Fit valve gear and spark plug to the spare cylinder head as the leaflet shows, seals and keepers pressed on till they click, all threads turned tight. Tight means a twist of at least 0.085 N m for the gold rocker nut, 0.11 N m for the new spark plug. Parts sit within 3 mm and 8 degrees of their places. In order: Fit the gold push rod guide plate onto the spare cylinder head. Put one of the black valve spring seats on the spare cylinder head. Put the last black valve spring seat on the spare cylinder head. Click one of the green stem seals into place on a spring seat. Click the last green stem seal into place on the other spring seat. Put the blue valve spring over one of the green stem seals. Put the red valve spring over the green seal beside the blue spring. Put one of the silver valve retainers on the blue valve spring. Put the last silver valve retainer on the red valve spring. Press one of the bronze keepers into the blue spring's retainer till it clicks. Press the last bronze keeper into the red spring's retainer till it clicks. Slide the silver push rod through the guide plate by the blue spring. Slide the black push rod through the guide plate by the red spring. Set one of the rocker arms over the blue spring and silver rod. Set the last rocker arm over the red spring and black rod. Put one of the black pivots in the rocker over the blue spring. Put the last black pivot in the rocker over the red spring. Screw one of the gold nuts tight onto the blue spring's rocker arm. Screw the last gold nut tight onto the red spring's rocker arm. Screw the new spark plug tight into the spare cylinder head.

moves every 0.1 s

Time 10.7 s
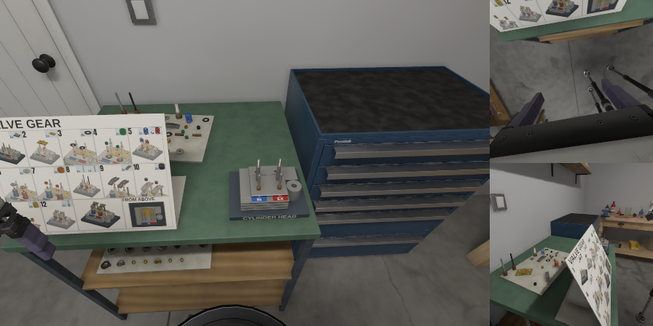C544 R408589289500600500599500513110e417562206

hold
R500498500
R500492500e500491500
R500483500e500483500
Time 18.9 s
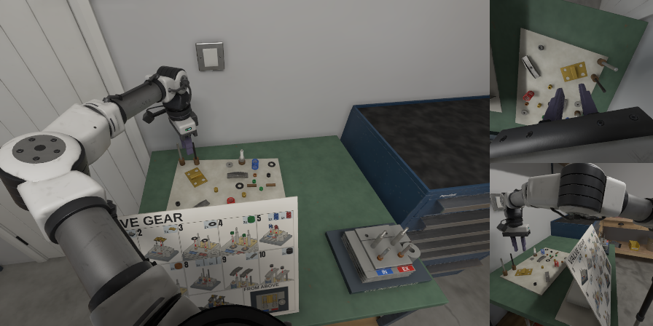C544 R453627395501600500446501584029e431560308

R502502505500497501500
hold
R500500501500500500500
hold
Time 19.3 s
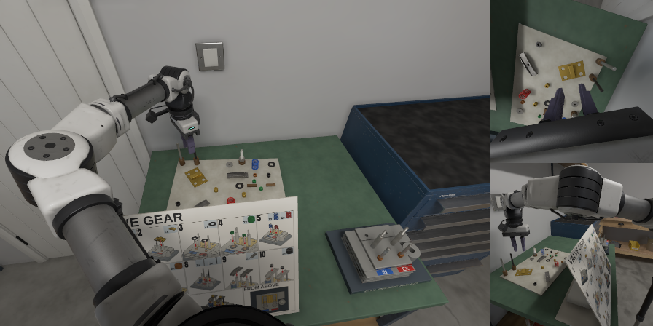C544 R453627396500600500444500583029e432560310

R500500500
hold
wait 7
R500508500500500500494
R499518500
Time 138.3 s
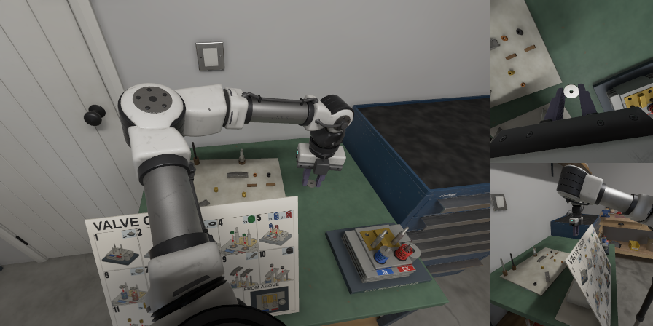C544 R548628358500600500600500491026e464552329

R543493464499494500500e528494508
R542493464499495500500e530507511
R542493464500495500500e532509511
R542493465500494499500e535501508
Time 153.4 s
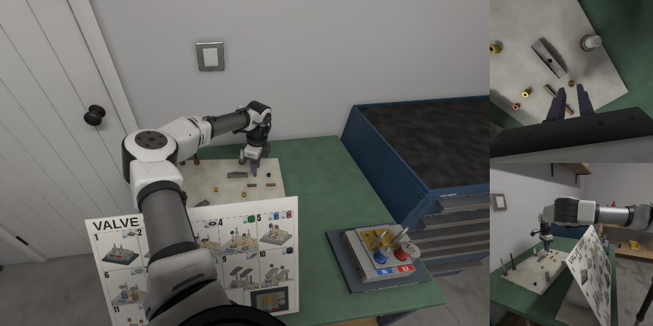C544 R508656399500600500538500593022e456575329

R500521500e502511501
R501512500e501505500
Re499503501
hold
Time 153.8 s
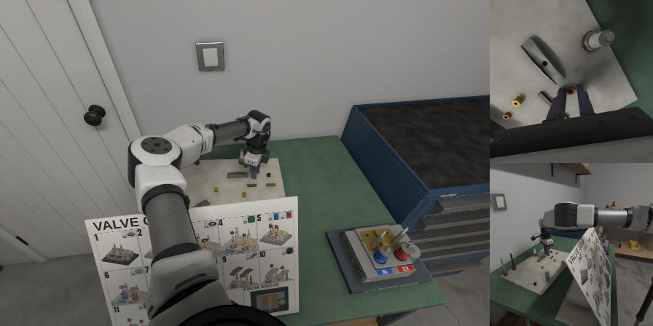C544 R508662399500600500538500593022e456578330

R499500500500500500478
R500500500
hold
hold
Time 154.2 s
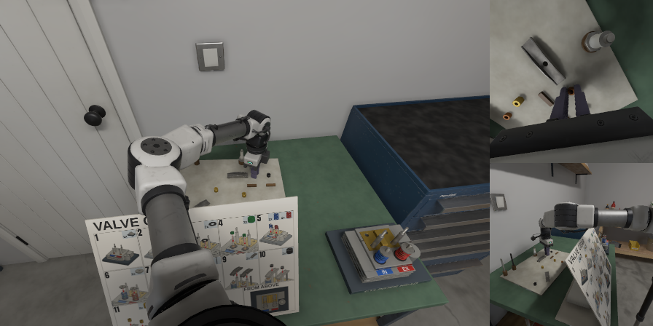C544 R508662399500600500538500593013e456578330

hold
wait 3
R500490500
R500479500
R500464500
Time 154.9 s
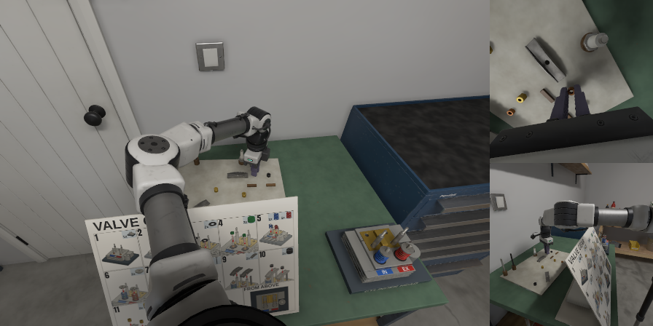C544 R508658399500600500538500593013e455576329

R502456497500501500500e496475496
R513461485500505500500e496473495
R525473471500510500500e496478495
R534483463500513500500
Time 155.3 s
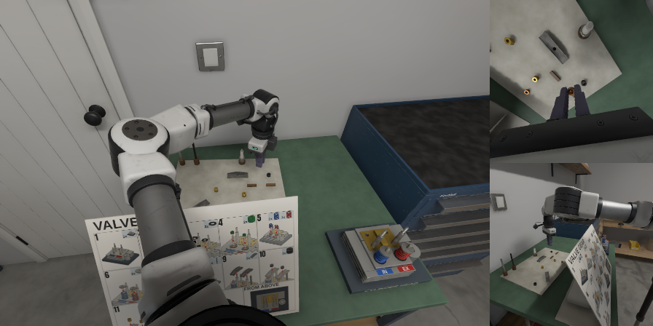C544 R514642392500600501545499589013e453566327

R536488460499514500500
R537489459499515500500e504489500
R537489459499515500500e507488501
R537489459500515500500e509489502
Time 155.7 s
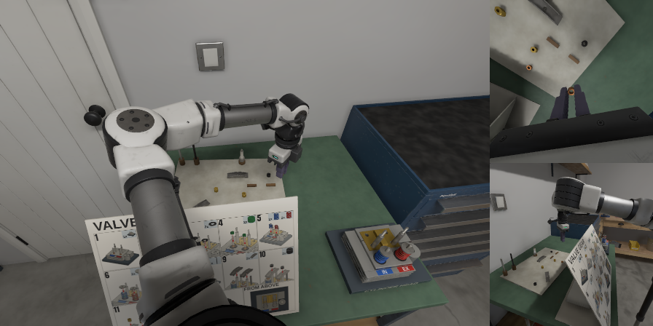C544 R529636375500600500563500578013e455560327

R537489458500515500500e512492504
R537489459499514500500e514492505
R537489459499514500500e517493506
R537489459499515500500e520493507
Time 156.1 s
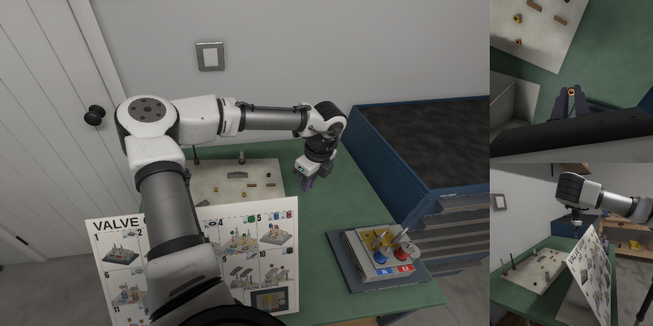C544 R545632357500600500578500562013e461557329

R537489458500515500500e523493507
R537489458500515500500e525492507
R537489459499515500500e529495508
R538489459499514500500e532495508
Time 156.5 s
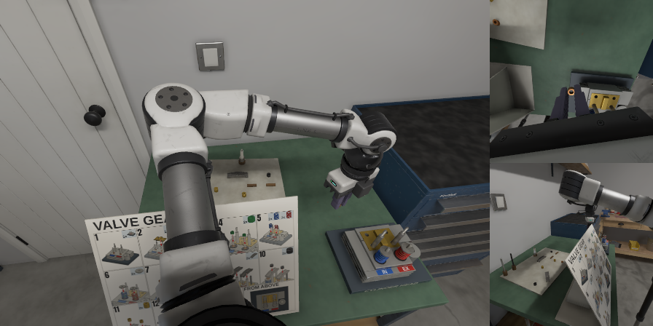C544 R561627339500600500590500543013e472554332

R537490458500514500500e535494506
R537489458500515499500e536496505
R536490460500514499500e538497504
R530501467500512500500e534502504
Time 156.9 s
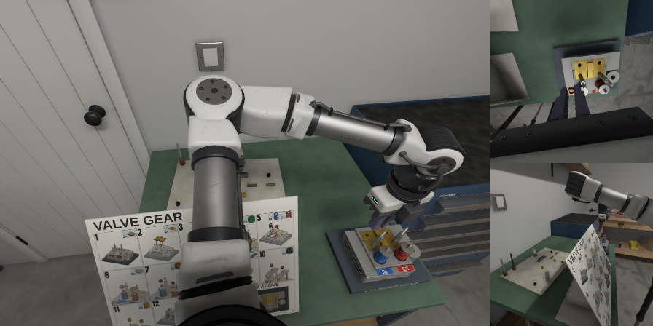C544 R577622321500600500597500522013e488552334

R523513475500509500500e529506503
R512518486499505500500
R504517496
R500511500
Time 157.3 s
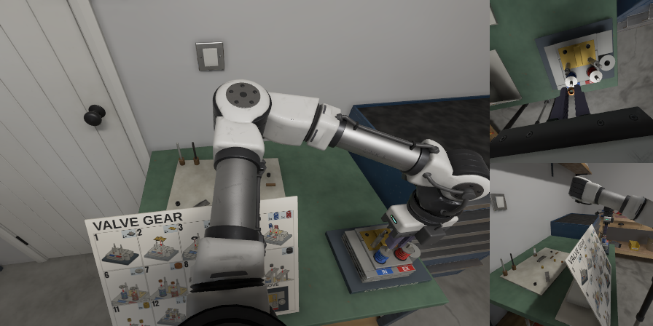C544 R583628314500600500599500514013e497555335

R500506501
R500502500
R500501500
hold
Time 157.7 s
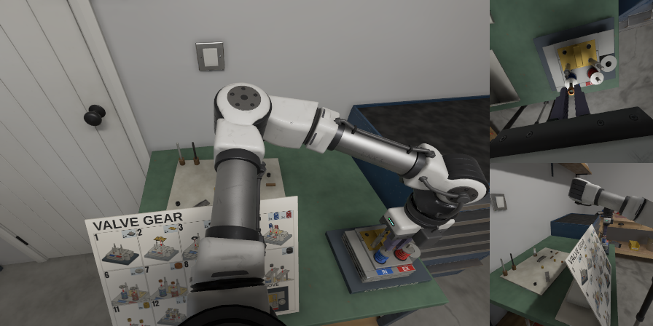C544 R583630314500600500599500514013e497556336

hold
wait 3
R500502500
R499505501499500501500
R500505501
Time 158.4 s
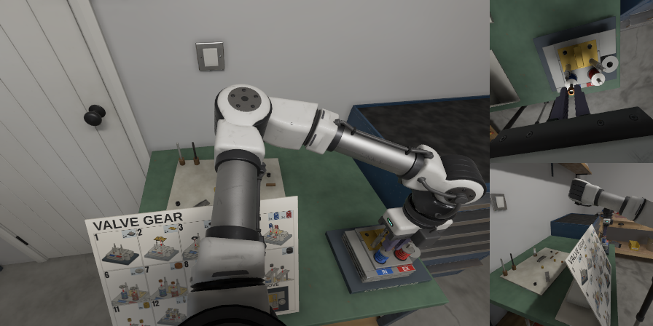C544 R583631314499600499599501514013e497556336

R500505500
R500504499
R500504500
hold
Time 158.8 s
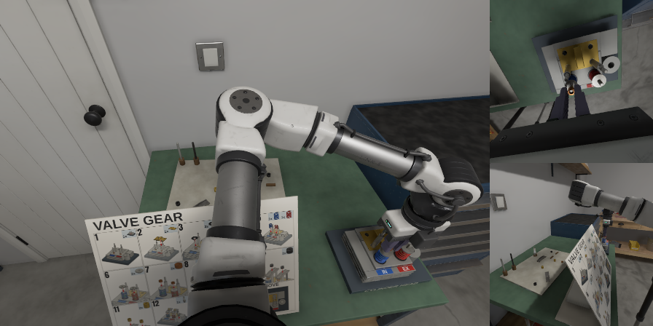C544 R583633314499600499599501514013e497557336

R500501500
hold
hold
R500504500
R500508500500500500510
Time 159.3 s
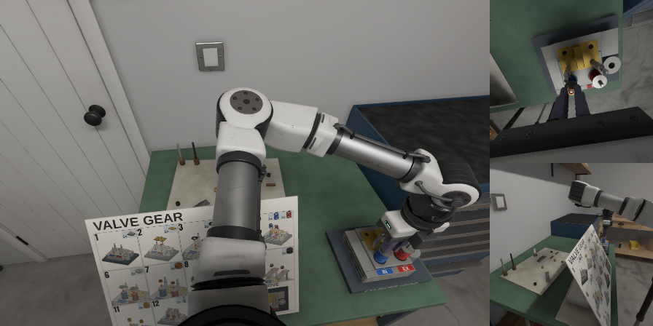C544 R583634314499600499599501514013e497558336

R500507500500500500507
hold
hold
R500499500
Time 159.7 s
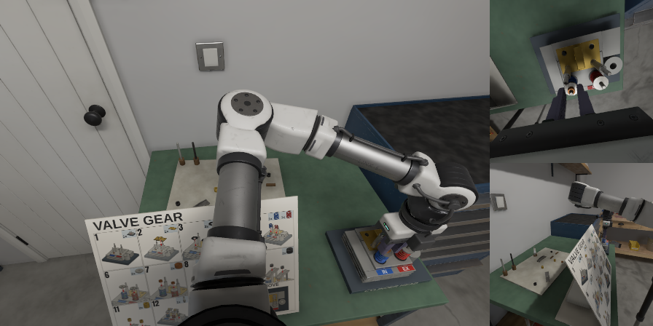C544 R583636314499600499599501514020e498559337

R500495500
R500492500500500500489e497493499
R500494500
hold
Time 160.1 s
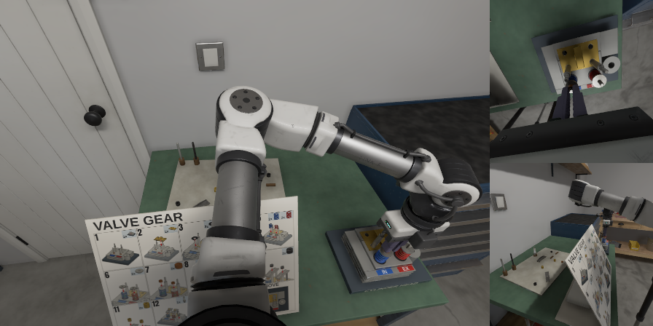C544 R583633314499600499599501514007e497557336

hold
R500505500
R500510500
R500512500
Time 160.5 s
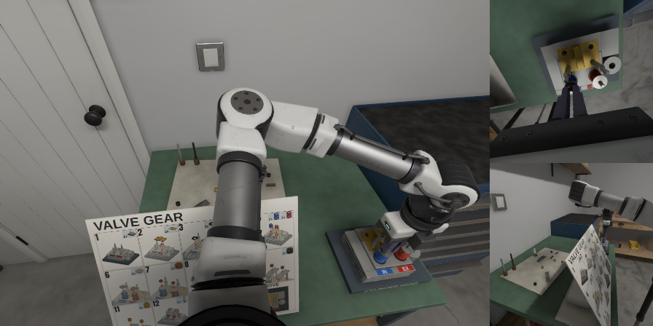C544 R583635314499600499599501514007e498558337

R500514500
R500515500
R500513500
R500510500
R500506500
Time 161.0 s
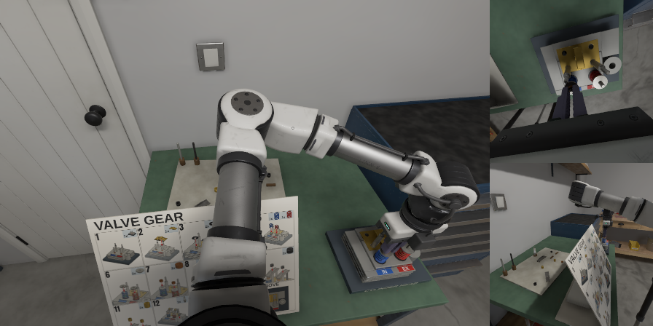C544 R583635314499600499599501514007e498559337

R500502500
R500498500500500500513
hold
R500498500
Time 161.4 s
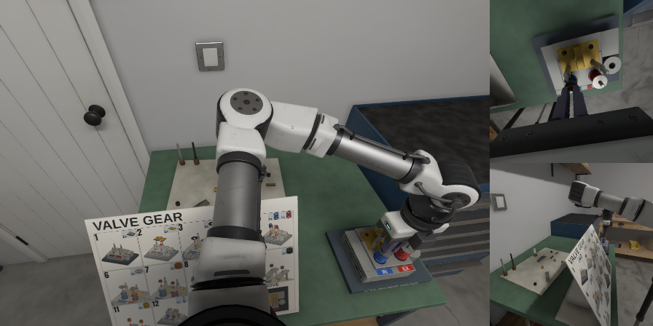C544 R583634314499600499599501514016e498558336

hold
R500500500
R500504500e500499500
R500507500500500500480
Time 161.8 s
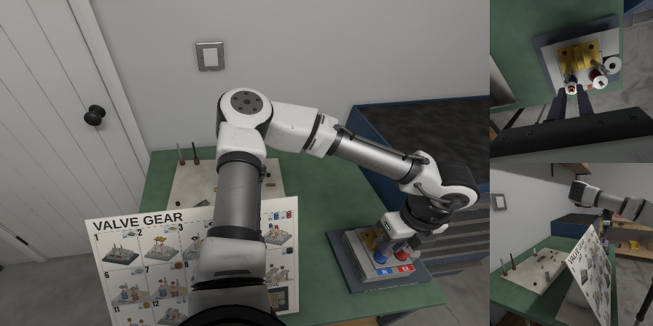C544 R583635314499600499599501514020e498558336

hold
hold
hold
hold
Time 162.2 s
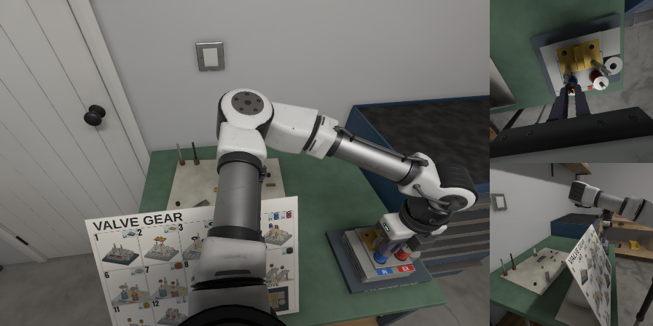C544 R583636314499600499599501514013e498559336

hold
hold
R500499500
R500497500
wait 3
R500498500500500500510
R500499500
hold
R500498500
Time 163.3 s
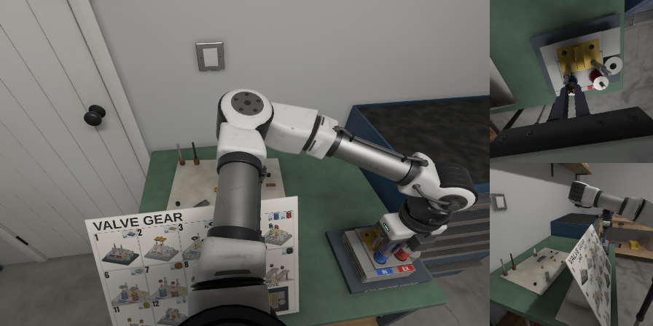C544 R583636314499600499599501514013e498559336

R500490500
R499481500500500500506
R495469502500500499500e489484496
R489463506e482480494
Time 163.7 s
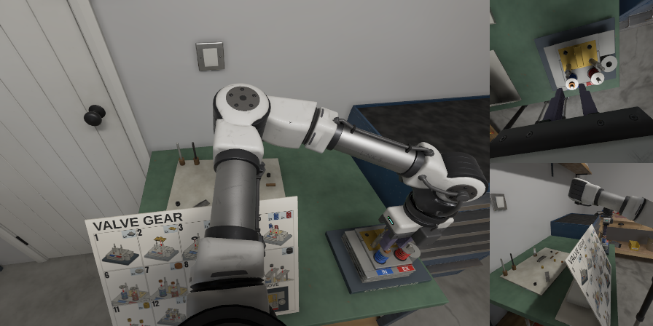C544 R582628314500600499599500514029e495555335

R475473515e469486494
R461488523e456496494
R454498527e450501493
R453501528e450503490
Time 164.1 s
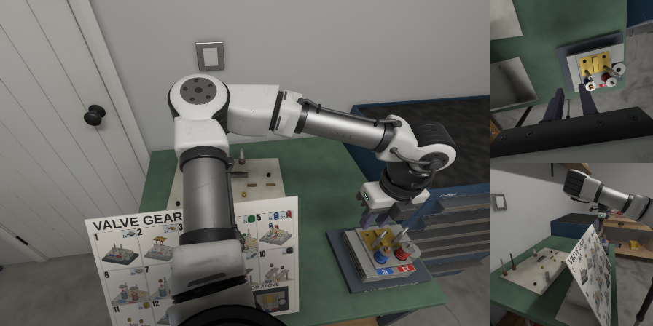C544 R567620323501600499599500514029e478551333

R453502527e453505488
R453502527e454505485
R453502528e457504483
R454503528e460505482
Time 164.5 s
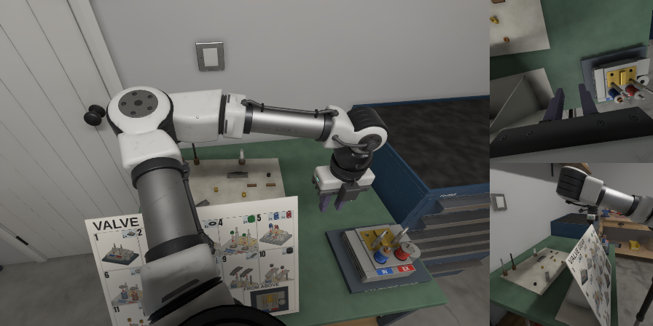C544 R547621335501600499599500514029e458553326

R454503528
R453502528
R453502527
R454502527501500501500e472503479
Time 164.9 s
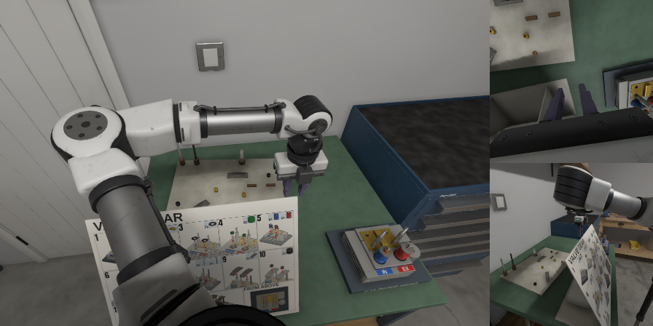C544 R527622347501600499599499514029e442557318

R454502527e476502480
R454504527e478505481
R457514525e482509485
R463525522
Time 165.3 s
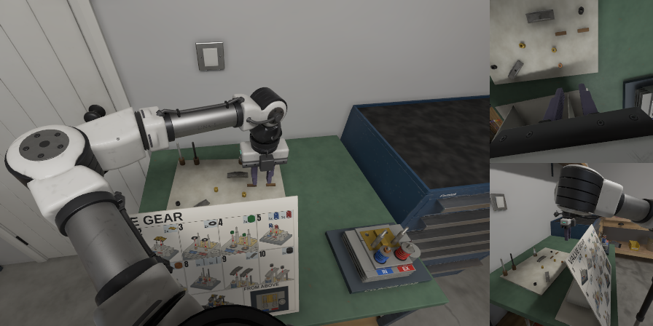C544 R508625359500600500599500514029e432559310

R476535515
R488540507
R497533502
R500521500
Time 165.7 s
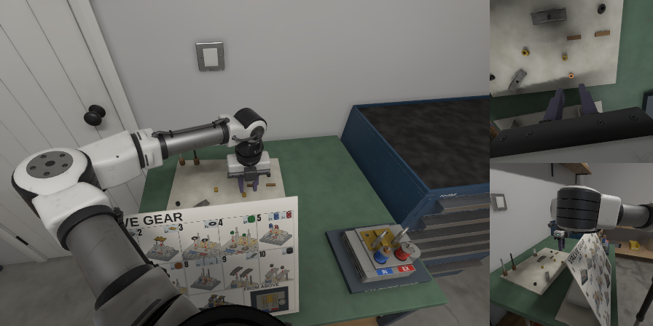C544 R501640363500600500599500514029e429568309

R501511499e502502502
R501505500
R500502500
hold
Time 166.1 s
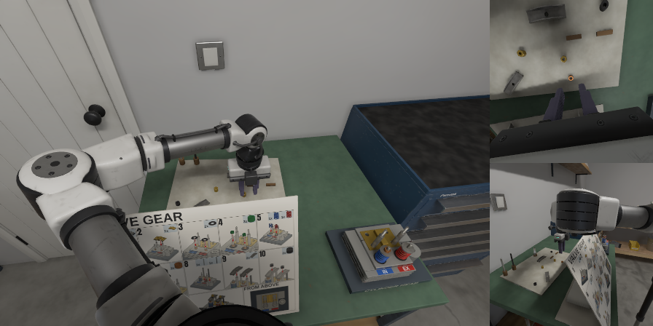C544 R501643363500600500599500514029e430569310

hold
hold
Re502494501
Re504483501
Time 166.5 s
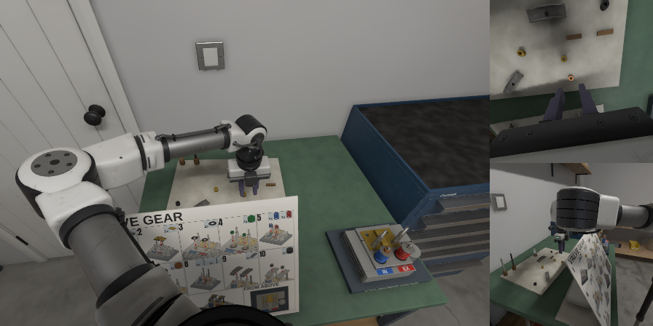C544 R501643362500600500599500514029e430568310

Re506476501
Re506479501
R500499500
hold
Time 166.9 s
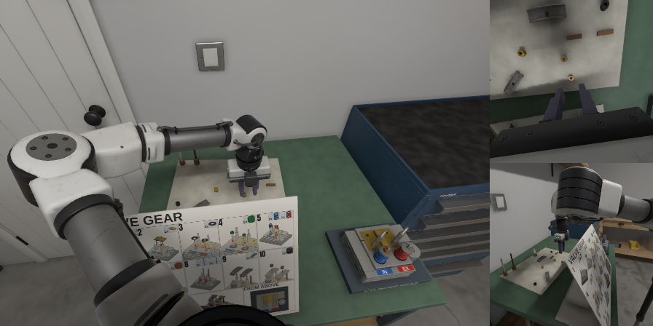C544 R501643363500600500599500514029e432560310

hold
hold
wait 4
R500507500500500500493
R500515500
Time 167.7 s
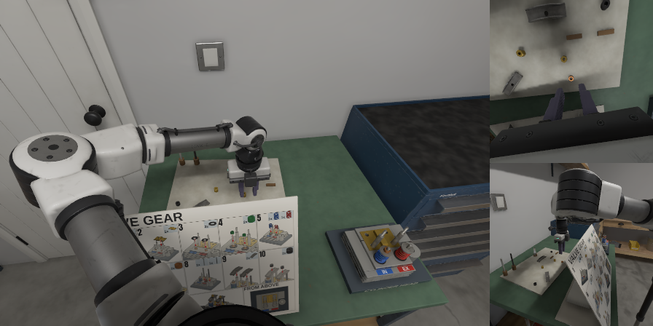C544 R501645363500600500599500514029e432561310

R500522499
R500526499
R500528499e501514504
R499527500e503512505
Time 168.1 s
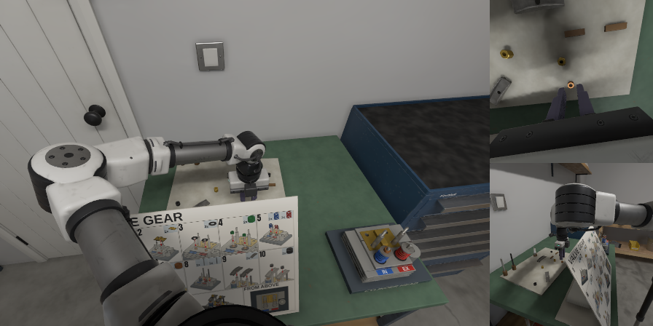C544 R501656362500600500599500514022e432567312

R499521500
R500515500
R500508499
hold
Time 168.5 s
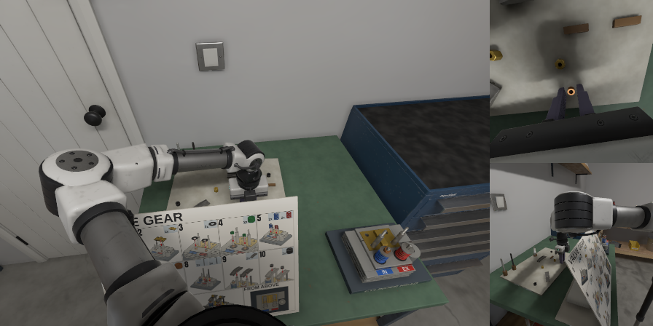C544 R501662362500600500599500514022e433571313

R500500500
R500500500500500500478
hold
R500500500
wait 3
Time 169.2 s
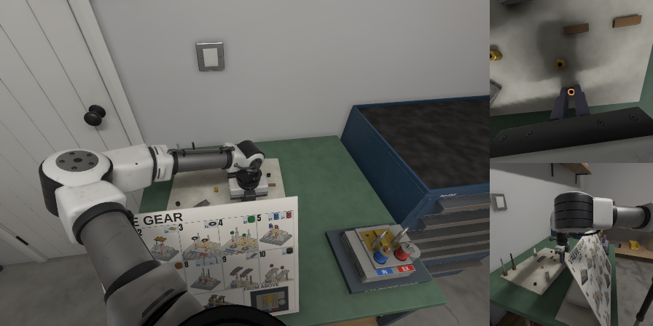C544 R501662362500600500599500514013e433571313

hold
hold
R500491500
R500479500
R500466500e499478495
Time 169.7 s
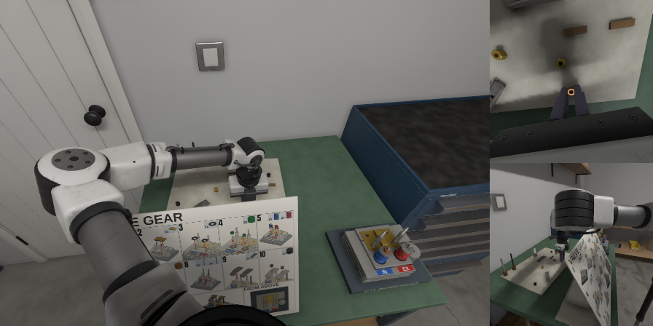C544 R501658362500600500599500514013e432569312

R500456500
R500449500
R502447499e499473491
R508448496e504472494
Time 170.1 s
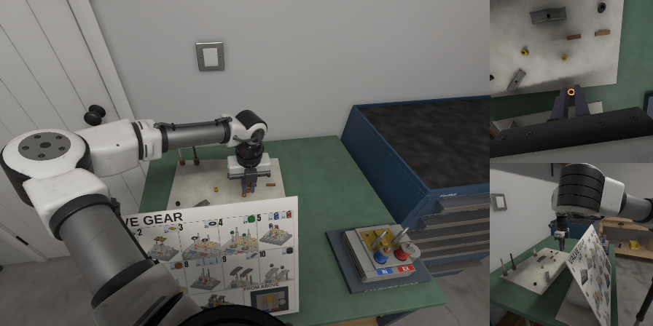C544 R501637362500600500599500514013e432557308

R518453492e508475498
R531467485e513484506
R542481480e515502516
R548492477e519508522
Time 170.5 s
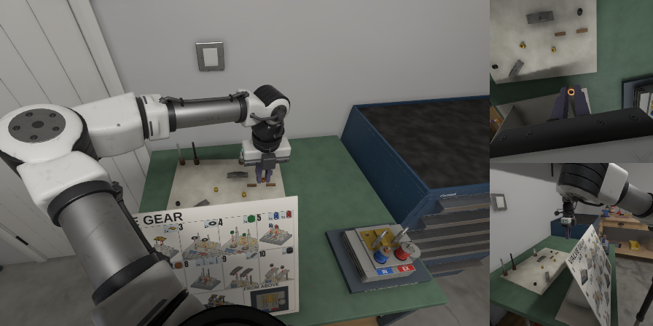C544 R513621356500600500599500514013e436551311

R550498477e525502523
R550500477e530496522
R550499476e533494521
R549499476
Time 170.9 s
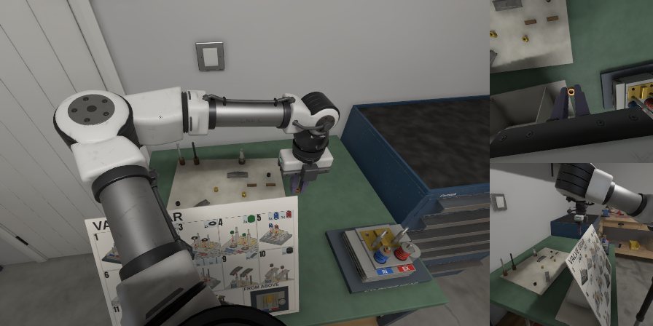C544 R535620346499600500599501514013e449550321

R549500476
R550500476500500499500
R550500477e542506520
R549500477e544512519
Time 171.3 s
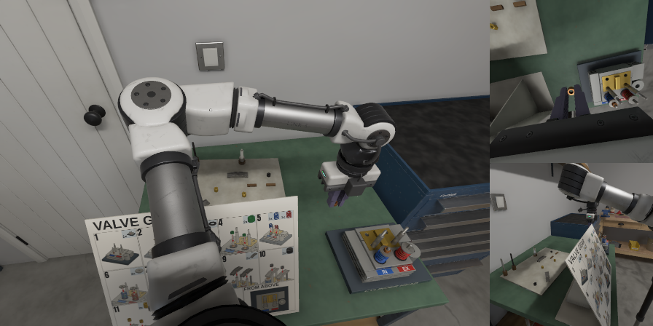C544 R556621335500600500599500514013e467551329

R549499476
R549499476
R550499476
R550500476
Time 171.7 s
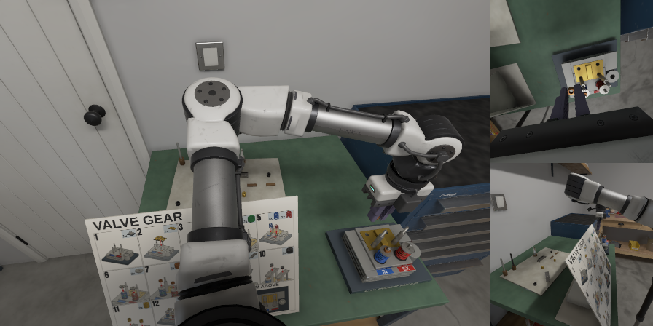C544 R577620325500600500599500514013e488553335

R548502477e550500501
R541511480e543502499
R531519485
R517521492
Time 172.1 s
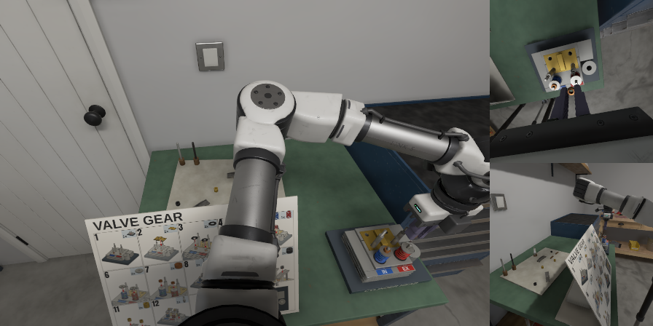C544 R595625316500600500599500514013e508555335

R506518498
R501511500
R499505500
R499502500
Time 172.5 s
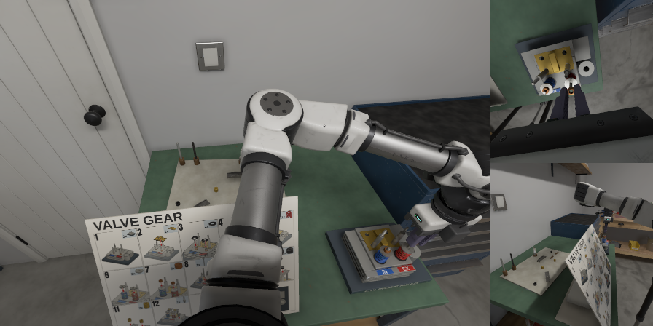C544 R597630316500600500599500514013e510558335

hold
hold
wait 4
R500503500
R500505500499500501500
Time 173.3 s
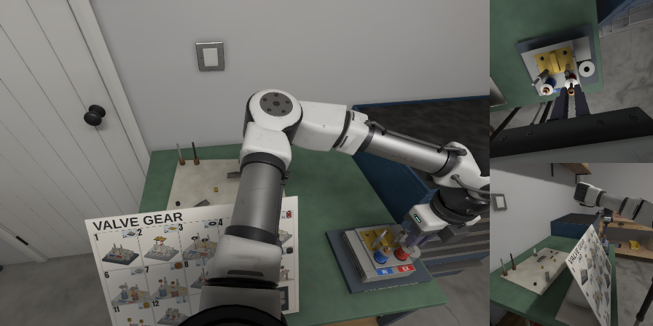C544 R597630316500600500599500514013e510558335

R500506500
R500505500
R500504500
R500503500
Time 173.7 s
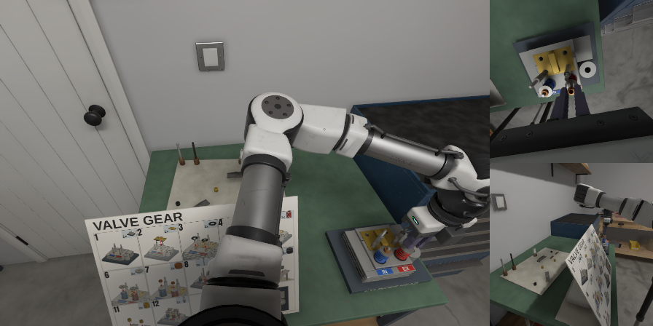C544 R596633316499600499599501514013e510560335

R500502500
hold
hold
R500505500
